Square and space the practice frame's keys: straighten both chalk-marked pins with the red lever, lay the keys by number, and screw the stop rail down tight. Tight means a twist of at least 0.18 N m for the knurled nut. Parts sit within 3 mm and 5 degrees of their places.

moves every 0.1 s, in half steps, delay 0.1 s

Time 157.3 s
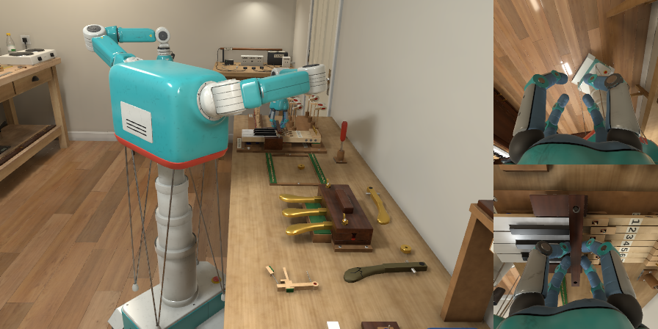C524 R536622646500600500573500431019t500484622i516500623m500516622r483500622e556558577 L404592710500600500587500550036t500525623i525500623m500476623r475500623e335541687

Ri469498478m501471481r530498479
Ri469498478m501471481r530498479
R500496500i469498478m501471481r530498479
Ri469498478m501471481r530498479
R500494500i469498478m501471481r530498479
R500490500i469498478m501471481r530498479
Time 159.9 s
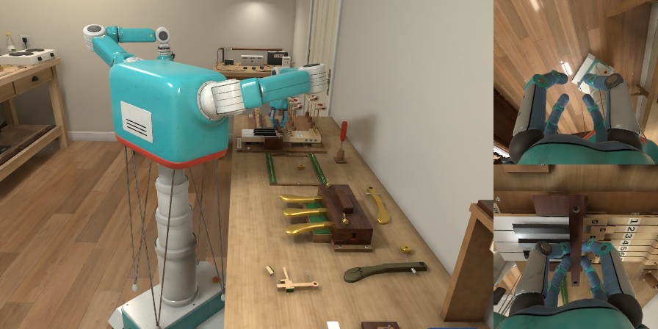C524 R536621646499600501573501431019t500484622i516500623m500516622r483500622e557558577 L404592710500600500587500550036t500525623i525500623m500476623r475500623e335541687

R498498499i469498478m501471481r530498479
R498502499i469498478m501471481r530498479
R498508499i469498478m501471481r530498479
R498510499i469498478m501471481r530498479
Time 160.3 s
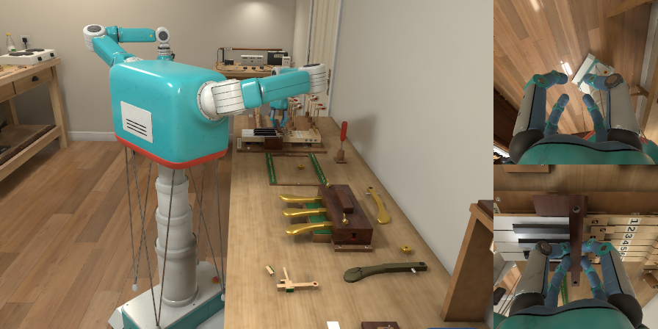C524 R536621646499600501573501431019t500484622i516500623m500516622r483500622e557558577 L404592710500600500587500550036t500525623i525500623m500476623r475500623e335541687

R498508499i469498478m501471481r530498479
R498508499i469498478m501471481r530498479
R498508499i469498478m501471481r530498479
R498508499i469498478m501471481r530498479
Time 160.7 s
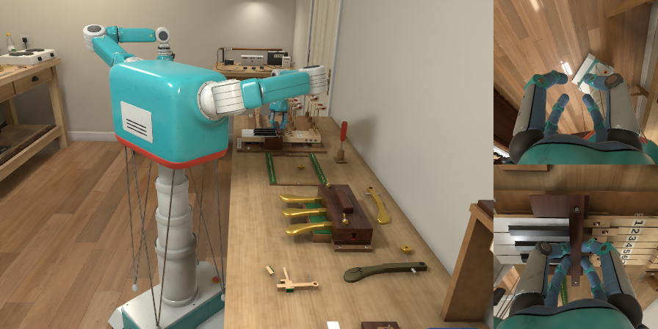C524 R536623646499600501573501431019t500484622i516500623m500516622r483500622e557559577 L404592710500600500587500550036t500525623i525500623m500476623r475500623e335541687

R498504499i469498478m501471482r530498479
R498500499i469498478m501471482r530498479
Ri469498478m501471481r530498479
Ri469498478m501471481r530498479
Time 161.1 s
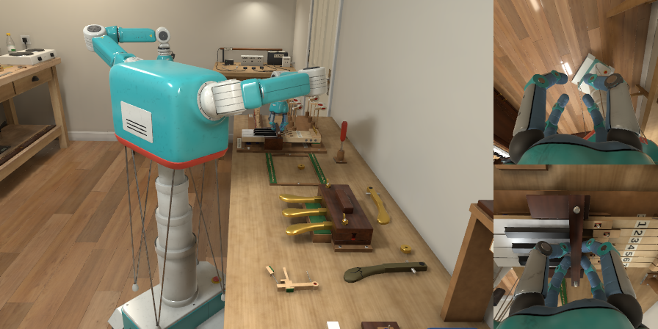C524 R536625646499600501573501431019t500484622i516500623m500516623r483500622e557560577 L404592710500600500587500550036t500525623i525500623m500476623r475500623e335541687

Rt500519489i470498479m501473482r528498480
R498498499t500509495i484499492m501486493r515499492
Rt500499500i500500501m500500501r500500501
R498500499t500499500i501500500m500502500r498500500
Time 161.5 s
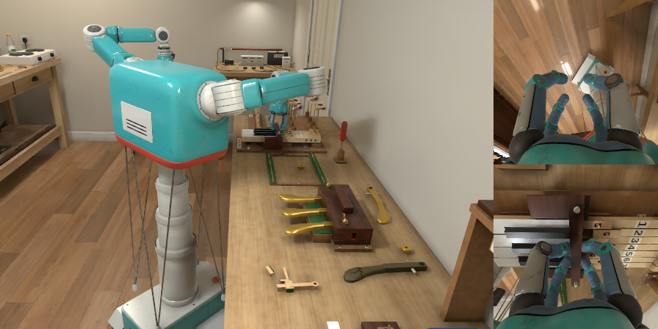C524 R536625646499600501573501431019t500484622i517500623m500517623r483500622e557560577 L404592710500600500587500550036t500525623i525500623m500476623r475500623e335541687

Rt500498500i502500500m500502500r497500500
Rt500497500i503500499m500503499r497500499
Rt500494500i506500499m500506500r494500500
R500486500t500493500i507500499m500507500r494500500
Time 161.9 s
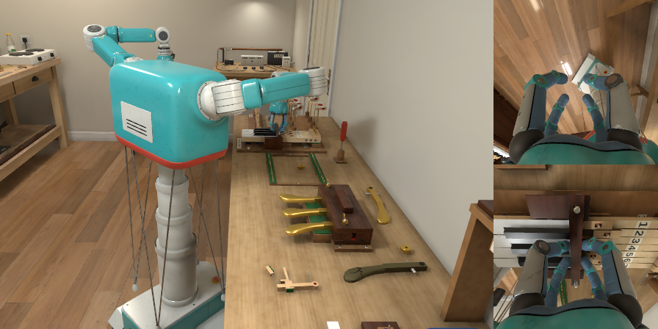C524 R536625646499600501573501431027t500480623i520500623m500520623r479500622e557560577 L404592710500600500587500550036t500525623i525500623m500476623r475500623e335541687

R500470500t500496500i505500500m500505500r496500501
R501452496500498500500i502500500m500502500
R501438488500492500500
R511440463500474500500
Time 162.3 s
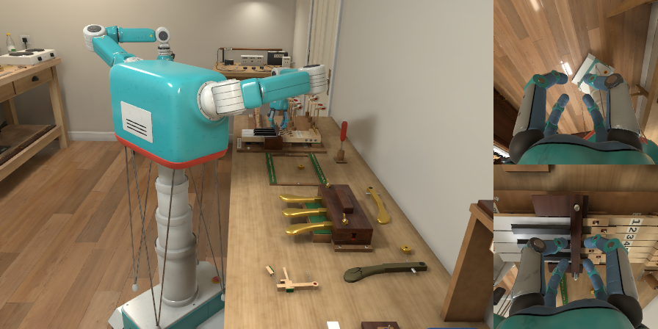C524 R536618645499600501574501432037t500474623i526500623m500526623r474500623e557556575 L404592710500600500587500550036t500525623i525500623m500476623r475500623e335541687

R524454427500448500500
R532476401500428500500
R537496389500418500500
R538510384500414500500
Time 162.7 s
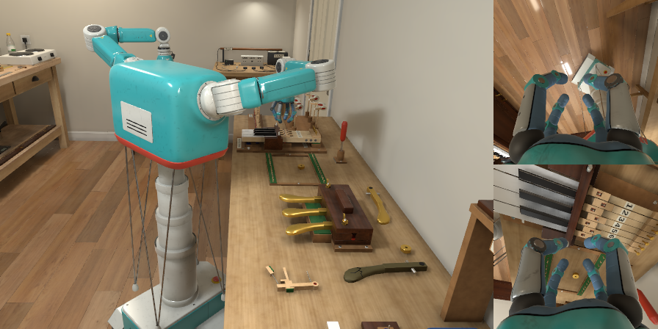C524 R542611629499600501595501469037t500474623i526500623m500526623r474500623e564553556 L404592710500600500587500550036t500525623i525500623m500476623r475500623e335541687

R536512383500412500500
R536514383500412500500e503496380
R536518386500412500500e492492381
R531528400500422500500
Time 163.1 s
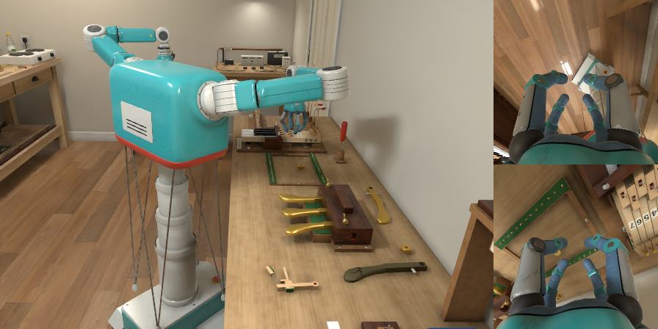C524 R549614606500600501596500527037t500474623i526500623m500526623r474500623e565553535 L404592710500600500587500550036t500525623i525500623m500476623r475500623e335541687

R526544419500436500500
R518552445500456500500
R509552469500476500500
R503542487500488500500
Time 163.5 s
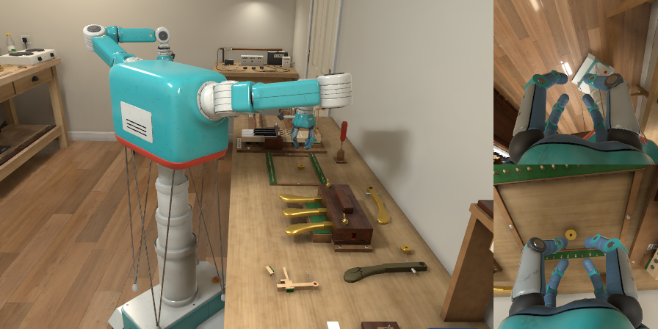C524 R555624587500600501572499570037t500474623i526500623m500526623r474500623e562555516 L404592710500600500587500550036t500525623i525500623m500476623r475500623e335541687

R499532494
R500518497
hold
hold
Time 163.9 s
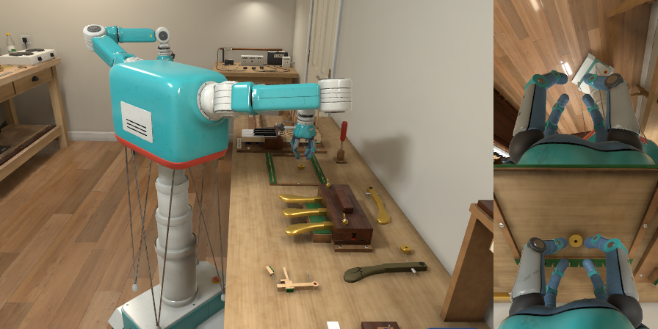C524 R556631586500600501569500572037t500474623i526500623m500526623r474500623e562557516 L404592710500600500587500550036t500525623i525500623m500476623r475500623e335541687

R499500502t500498500i502500500m500502500r498500500
R499510502t500495500i505500500m500505500r495500500
R500520500r496500500
R500526500m500503500
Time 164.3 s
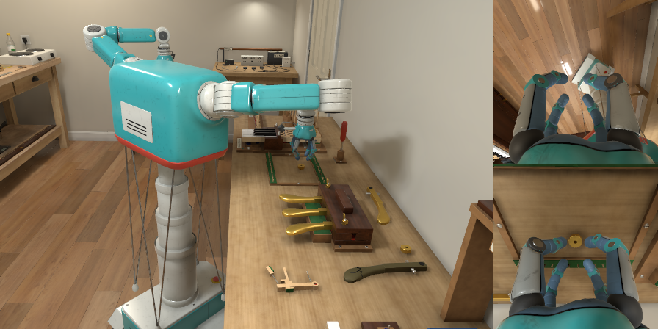C524 R556633586500600501569500572043t500471623i528500623m500528623r472500623e563559517 L404592710500600500587500550036t500525623i525500623m500476623r475500623e335541687

R500528500
R500526500
R498522499
R498518499
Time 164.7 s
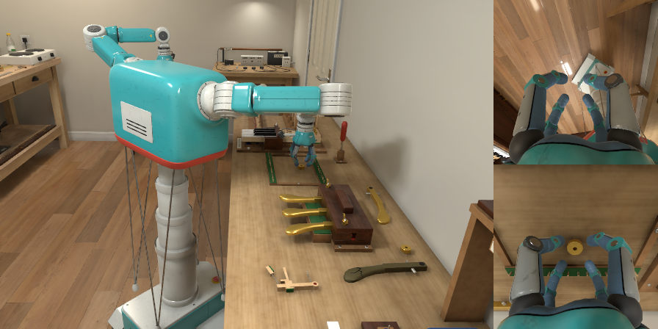C524 R556639586500600501569500572047t500470623i530500623m500530623r470500623e564562518 L404592710500600500587500550036t500525623i525500623m500476623r475500623e335541687

R500514500498500499500
hold
R498500499
hold
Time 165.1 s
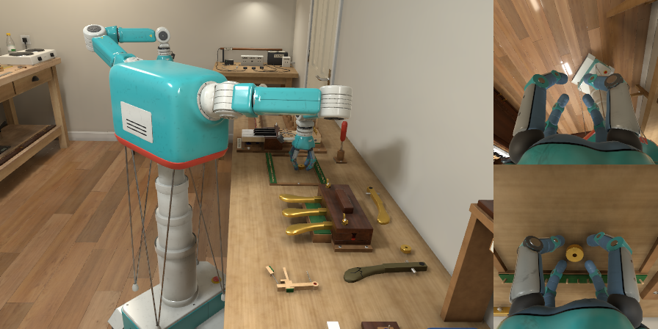C524 R556642587500600500569500572047t500470623i530500623m500530623r470500623e564563519 L404592710500600500587500550036t500525623i525500623m500476623r475500623e335541687

hold
R500498500t500503500i497500500m500496500r504500500
R500500500t500511500i489500500m500488500r512500500
Ri489500500r512500500
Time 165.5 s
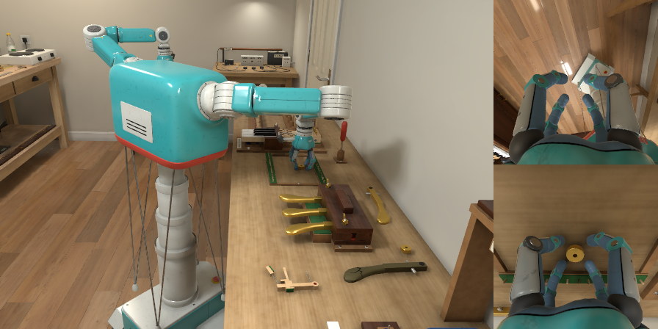C524 R556642586500600500569500572046t500470623i530500623m500530623r471500623e564563519 L404592710500600500587500550036t500525623i525500623m500476623r475500623e335541687

Rt500511500i488500500m500488500r512500500
Rt500504500i495500500m500495500r506500500
Rt500500501i495500500m500495500r501500499
Rt500505498i493500497m500492496r509500496
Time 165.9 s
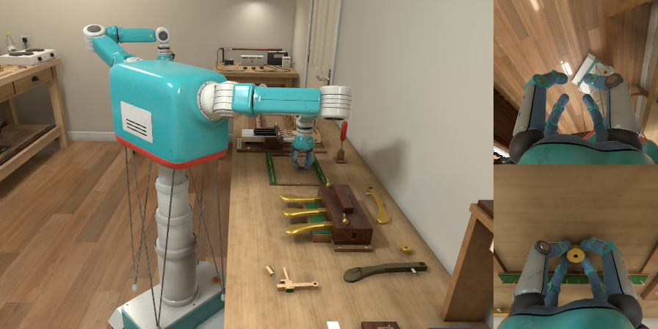C524 R556642587500600500569500572023t500481623i519500624m500518624r482500624e564563519 L404592710500600500587500550036t500525623i525500623m500476623r475500623e335541687

R498496499t500514493i481500490m500480489r521500489
R498480499t500521487i472500481m500472481r531500480
R500460500
R500440500t500519489i473500483
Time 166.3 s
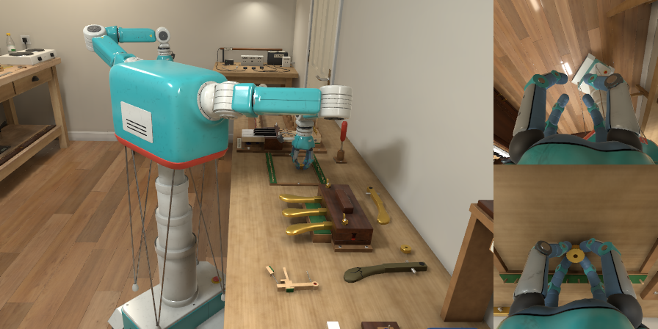C524 R556641586500600500569500572019t500483622i517500622m500516623r484500623e564562519 L404592710500600500587500550036t500525623i525500623m500476623r475500623e335541687

R499424504500498500500t500519489i473500482m500472481r530500480
R491408521500490500500t500520488i472500481m500471480r530500479e497460510
R481402544500482500500
R467416574500470500500
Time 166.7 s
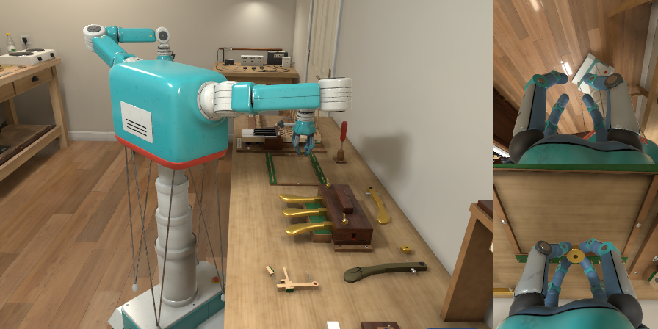C524 R555625588500600500567500574019t500483622i517500622m500516622r484500623e563555518 L404592710500600500587500550036t500525623i525500623m500476623r475500623e335541687

R457436596499460502500
R452454610499454502500
R449468613500454500500e500496622
R453484605503456500500
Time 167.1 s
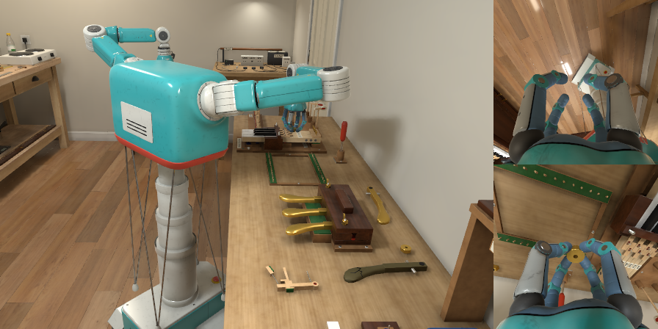C524 R546610608500600499543501590019t500483622i517500622m500516622r484500623e565553539 L404592710500600500587500550036t500525623i525500623m500476623r475500623e335541687

R457500591503462500500
R470522563500472500500
R483538535500484500500
R492538514
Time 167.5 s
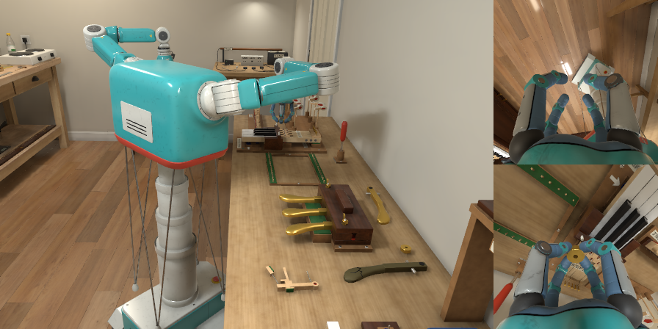C524 R537611628500600499516501599019t500483622i517500622m500516622r484500623e563555560 L404592711500600500587500550036t500525623i525500623m500476623r475500623e335541687

R498528503503498500500
R498514499
hold
hold
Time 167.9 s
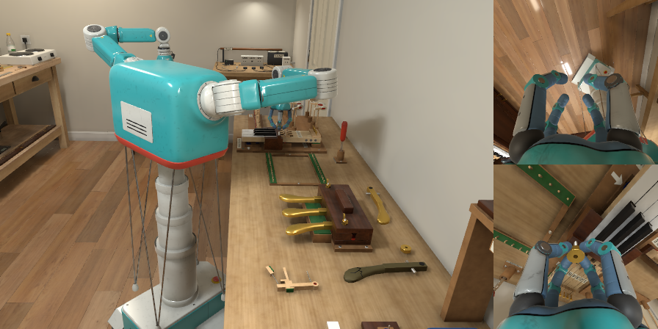C524 R536617630500600500513500599019t500483622i517500622m500516622r484500623e563559563 L404592710500600500587500550036t500525623i525500623m500476623r475500623e335541687

Ri473499482m500472481r529499480
R500500500t500518490i475499484m500474483r527499482
R500504500t500517491i476499486m500475485r526499484
R500506497t500516491i477499486m500476485r525499484
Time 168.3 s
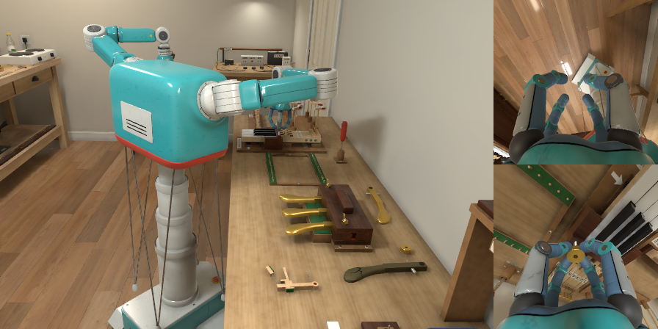C524 R536618630500600500513500599019t500483622i517500622m500516623r484500623e563559563 L404592710500600500587500550036t500525623i525500623m500476623r475500623e335541687

R500508497i478499487m499477486r524499485
R498508499t500515492i479499488m499478487r524499486
R498508499501498498500i479499488r523499486
R498508499501488498500i479499488r523499486
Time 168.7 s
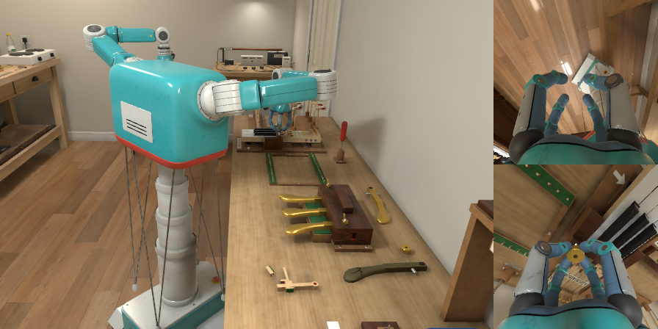C524 R536620630500600500513500599019t500483622i517500622m500516623r484500623e563560563 L404592710500600500587500550036t500525623i525500623m500476623r475500623e335541687

R498506499500476500500
R498504499500468500500i480499489m499479488r523499487
R498504499500468500500
R498502499500472500500
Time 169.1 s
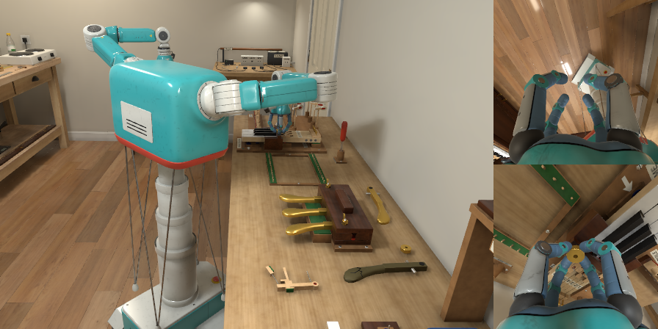C524 R536622630500600501497499600019t500483622i517500622m500516623r484500623e563561563 L404592710500600500587500550036t500525623i525500623m500476623r475500623e335541687

R498500499500476500500
R498498499500484500500
hold
hold
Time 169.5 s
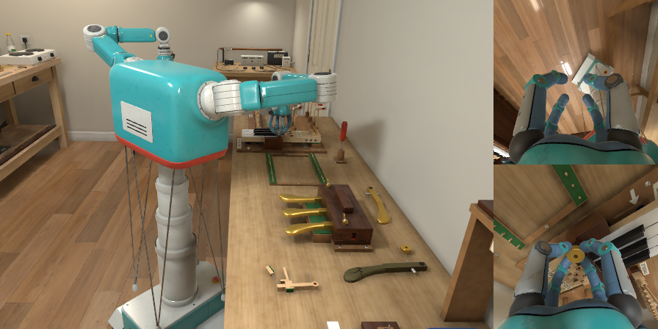C524 R536623630500600501479499598019t500483622i517500622m500516623r484500623e563562563 L404592710500600500587500550036t500525623i525500623m500476623r475500623e335541687

R498498499500520500500
R498498499500544500500i480499489m499479488r523499487
R498498499500572500500i480499489m499479488r523499487e502494501
R498498499500598500500i480499489m499479488r523499487
